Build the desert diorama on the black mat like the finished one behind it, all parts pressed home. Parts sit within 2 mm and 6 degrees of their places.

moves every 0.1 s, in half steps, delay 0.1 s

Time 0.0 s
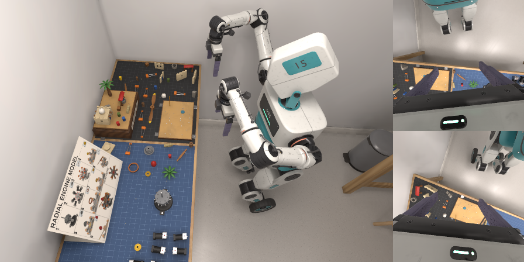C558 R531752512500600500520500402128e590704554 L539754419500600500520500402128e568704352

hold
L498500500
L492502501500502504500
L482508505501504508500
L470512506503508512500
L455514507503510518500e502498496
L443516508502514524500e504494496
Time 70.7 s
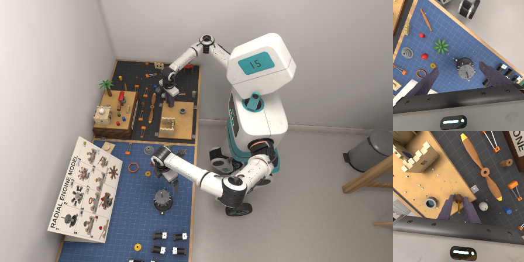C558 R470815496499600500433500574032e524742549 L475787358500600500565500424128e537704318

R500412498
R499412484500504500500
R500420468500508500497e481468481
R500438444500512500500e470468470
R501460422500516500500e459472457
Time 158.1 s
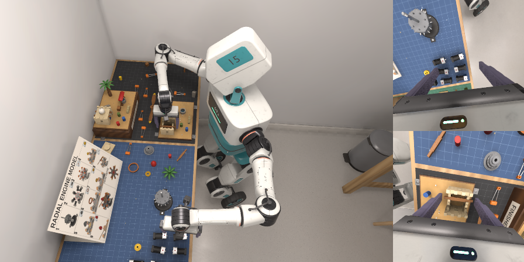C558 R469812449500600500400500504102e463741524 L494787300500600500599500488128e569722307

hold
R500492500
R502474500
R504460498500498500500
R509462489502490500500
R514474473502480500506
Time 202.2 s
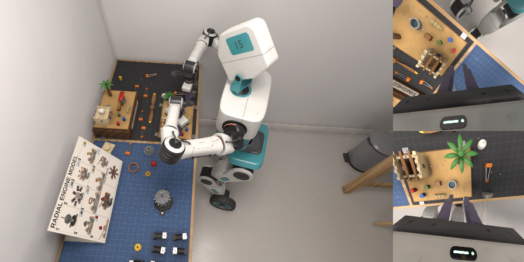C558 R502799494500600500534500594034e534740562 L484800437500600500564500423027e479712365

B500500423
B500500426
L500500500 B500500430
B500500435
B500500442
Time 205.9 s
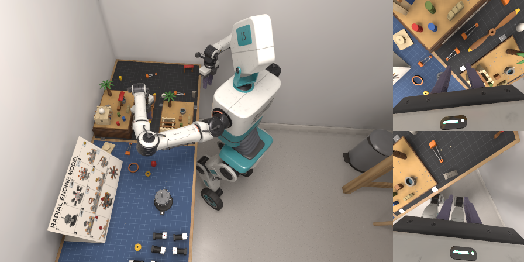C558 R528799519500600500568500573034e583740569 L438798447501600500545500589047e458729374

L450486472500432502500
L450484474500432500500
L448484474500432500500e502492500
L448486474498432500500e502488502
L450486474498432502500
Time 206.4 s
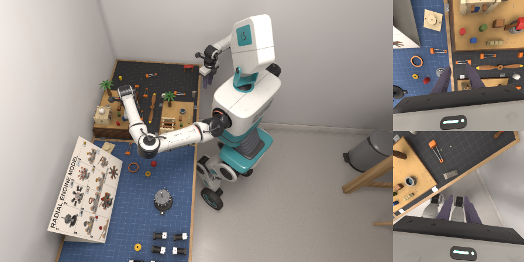C558 R528799519500600500568500573034e583740569 L425794441501600501488500599047e459729373

L450490472500432502500
L450492472500432500500
L450498472500432500500
L450506474498432500500
L450514474498432502500
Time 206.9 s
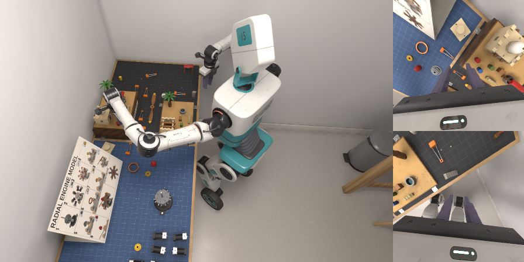C558 R528799519500600500568500573034e583740569 L412792433501600501430500572047e458728374

L450526474500432502500
L448536474500432502500
L448544474500432500500
L450548474500432500500
L450552474500434502500e489526519
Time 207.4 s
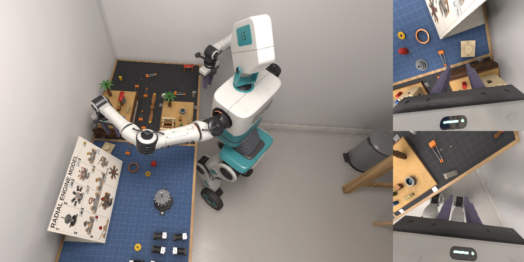C558 R528799519500600500568500573034e583740569 L396801425501600500400501509047e455731380

L454550477500438502500e486528523
L459546479500446502500
L469538484500458502500
L479528490500474502500
L488516493500486500500
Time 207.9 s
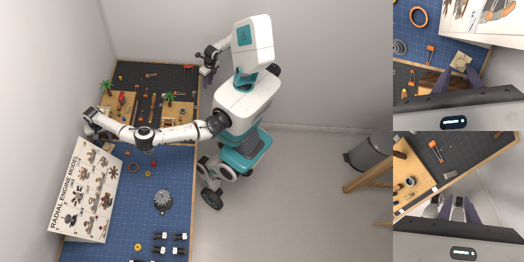C558 R528799519500600500568500573034e583740569 L386812420500600500407500462047e452736385

L494508498500494500500
L498502500
hold
hold
L502512498
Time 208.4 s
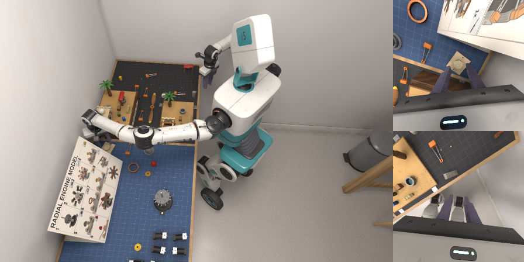C558 R528799519500600500568500573034e583740569 L385815420500600500410500456047e452737387

L502526498
L502538498
L500538500
L500530500
L500518502500498500476
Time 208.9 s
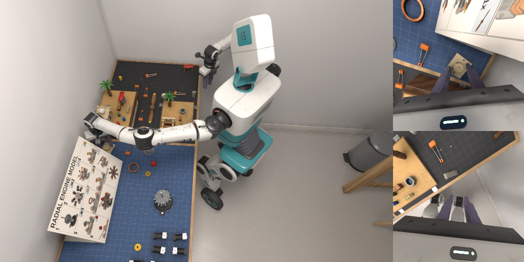C558 R528799519500600500568500573034e583740569 L385822419500600500410500456047e452739387

hold
hold
hold
hold
hold
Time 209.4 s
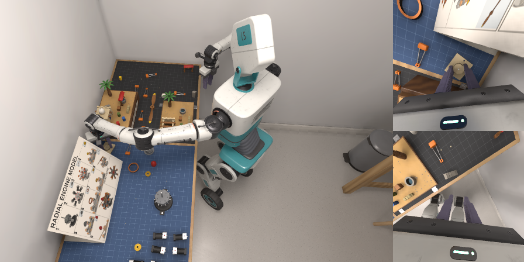C558 R528799519500600500568500573034e583740569 L385824419500600500411500455031e451740388

L500496500
L500478500500500500492
L500458500
L500436500
L500420500
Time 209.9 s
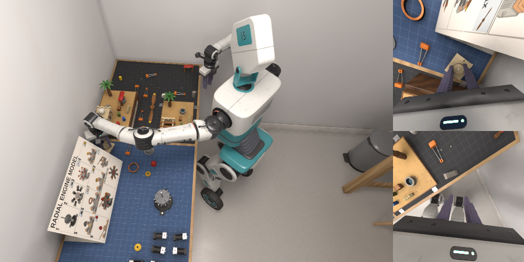C558 R528799519500600500568500573034e583740569 L385819419500600500411500455030e452739387

L502406500
L502398500
L500394500
L500392500
L500392500500500500500
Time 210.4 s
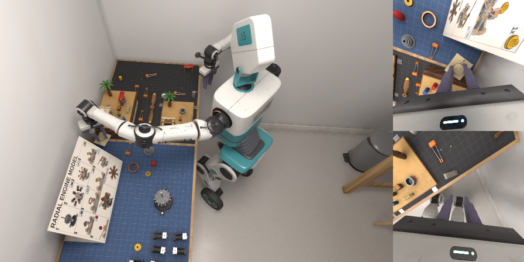C558 R528799519500600500568500573034e583740569 L385791419500600500411500455030e453728388

L500394500
L502408500
L504424502498502500500
L514448505498506500500e509472511
L527474510500512500500e510482477
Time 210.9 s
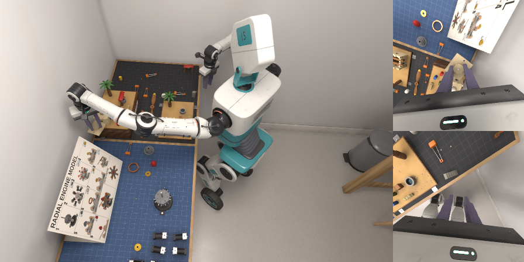C558 R528799519500600500568500573034e583740569 L385768419500600500410500456030e454720395

L549498517500522498500e514498445
L570516527500530498500e513508433
L588528536500538498500
L600536539500542496500
L602542539498544496500
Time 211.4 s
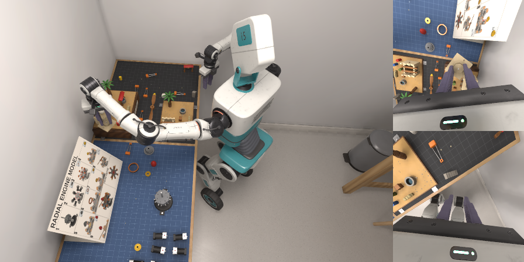C558 R528799519500600500568500573034e583740569 L403768426500600499402499481030e458722378

L601546541498544496500
L601550541498544494500
L604550539498544494500
L601550541500546496500
L601548541500546498500e500504498
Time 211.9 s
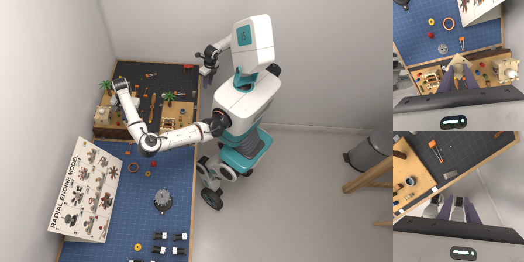C558 R528799519500600500568500573034e583740569 L428780436501600496402502518030e460727372

L601548541498544498500e498494506
L601546541498544496500
L600542539498544496500
L596540537498542498500
L580536532498534498500
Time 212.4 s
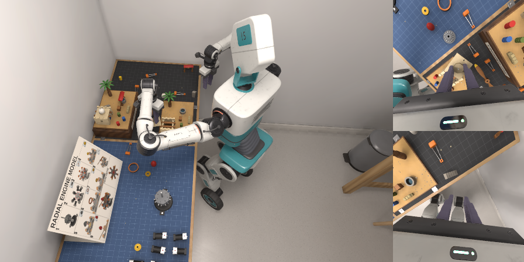C558 R528799519500600500568500573034e583740569 L455792446500600494418504557030e458726375

L562532526500526498500
L541528519500518498500
L523524512500510498500
L512520505500504498500
L504516500
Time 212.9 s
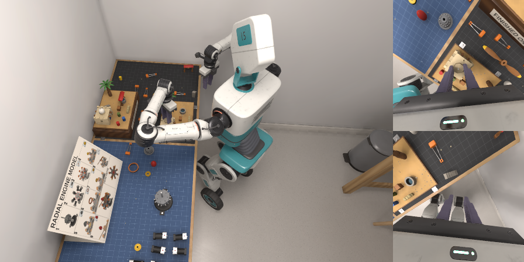C558 R528799519500600500568500573034e583740569 L469800452499600493432505573030e455725384

L500508500
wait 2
L500500500
hold
L498502498
L498506498
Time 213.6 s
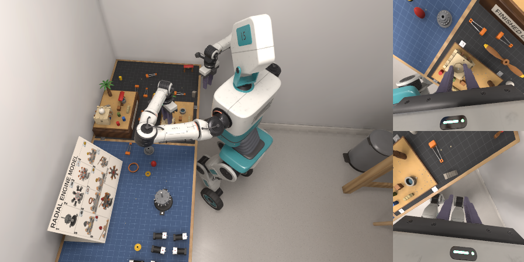C558 R528799519500600500568500573034e583740569 L470802453500600493433505574030e455725384

L498506498
L500506498
L500504502
L500502504
L500502504504500500500
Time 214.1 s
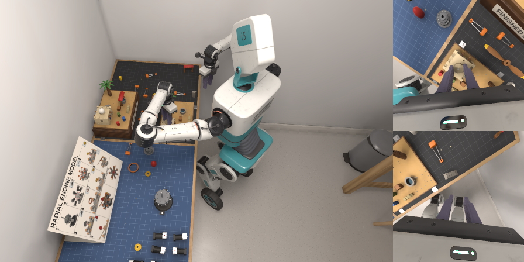C558 R528799519500600500568500573034e583740569 L469804452500600493433505574030e455726384

L500504502508500501500
L500504498508500501500
L500504498508500499500
L500508500e505500488
L500514500
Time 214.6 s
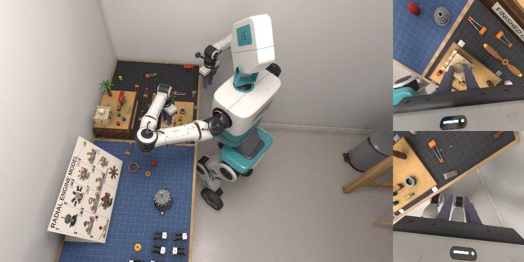C558 R528799519500600500568500573034e583740569 L469805453500600499432501574030e456728380

L500518500
L500522500
L500524500
L500524500500500500500
hold
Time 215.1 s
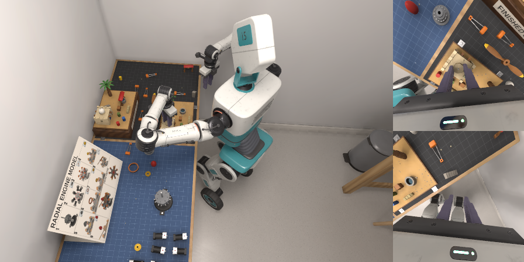C558 R528799519500600500568500573034e583740569 L469807453500600499433500574030e456728380

L500522500
L500514500
L500506500
L500504500
hold
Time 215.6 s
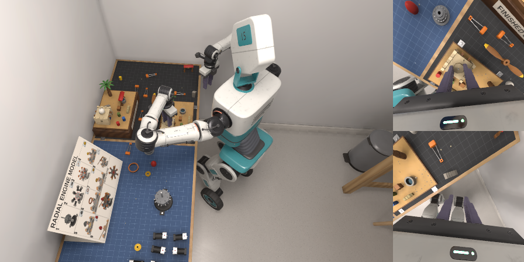C558 R528800519500600500568500573034e583740569 L469807453499600499433500574030e456728380

hold
hold
L500500500500500500500
hold
hold
hold
L500500500500500500510
L500500500500500500507
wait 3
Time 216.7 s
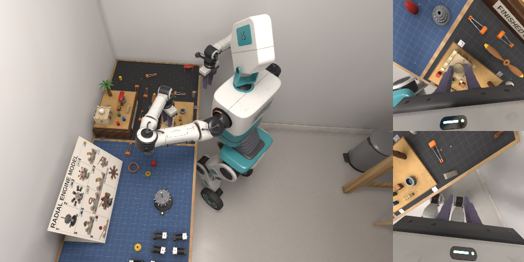C558 R528799519500600500568500573034e583740569 L469807453499600499433500574037e456728380

hold
hold
R498502506500492500500 L500484500
R493506514500484500540 L498466500500500498500
R486508525500470500540 L488462499
R481510537500456500540 L470472498
